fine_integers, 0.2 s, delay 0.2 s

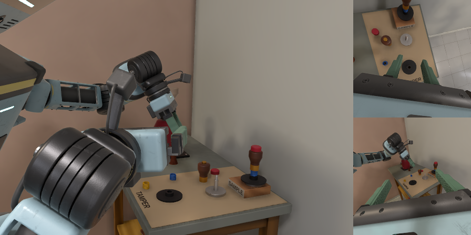R 481 -101 279, 14 99 -9, 99 -13 10, 110. L 532 263 174, 49 -6 -87, -6 -100 4, 46. Base. Camera 546 -572 416, -3 97 -22, 100 4 2
48079,-10084,27863,-13356,-12794,-13368,11000,53160,26296,17450,29901,-707,7794,4607,0,0,0

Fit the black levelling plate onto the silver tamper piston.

48075,-10090,27872,-13351,-12794,-13370,11000,52730,26677,14925,30697,-222,6353,4607,2,2,1
